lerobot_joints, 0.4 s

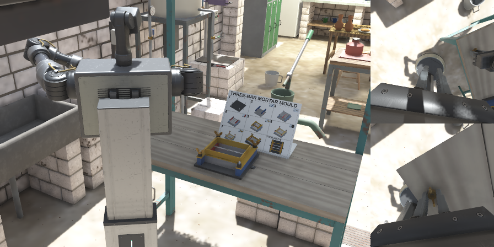R joints 77 -11 -122 59 -58 3 -57, 515 18 889, 0 0 -100, 66 -75 0, 21. L joints 100 29 -114 130 -69 -5 26, 399 200 1074, 0 0 -100, 31 -95 0, 20. Torso joints 911. Base. Camera -1426 -82 1933, 90 -10 -43, -10 -99 1
{"right_j1.pos": 76.7, "right_j2.pos": -11.3, "right_j3.pos": -122.2, "right_j4.pos": 58.8, "right_j5.pos": -58.3, "right_j6.pos": 3.1, "right_j7.pos": -56.9, "right_grip.pos": 19, "left_j1.pos": 100.2, "left_j2.pos": 28.6, "left_j3.pos": -114.4, "left_j4.pos": 129.6, "left_j5.pos": -69.3, "left_j6.pos": -5.2, "left_j7.pos": 26.2, "left_grip.pos": 18, "t1.pos": 910.7, "forward.pos": 0.0, "left.pos": 0.0, "turn_left.pos": 0.0}

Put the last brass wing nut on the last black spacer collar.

{"right_j1.pos": 82.5, "right_j2.pos": -3.4, "right_j3.pos": -115.4, "right_j4.pos": 76.2, "right_j5.pos": -64.1, "right_j6.pos": -1.4, "right_j7.pos": -43.8, "right_grip.pos": 0, "left_j1.pos": 100.2, "left_j2.pos": 28.3, "left_j3.pos": -114.4, "left_j4.pos": 129.6, "left_j5.pos": -69.3, "left_j6.pos": -5.2, "left_j7.pos": 26.4, "left_grip.pos": 18, "t1.pos": 910.7, "forward.pos": 0.0, "left.pos": 0.0, "turn_left.pos": 0.0}
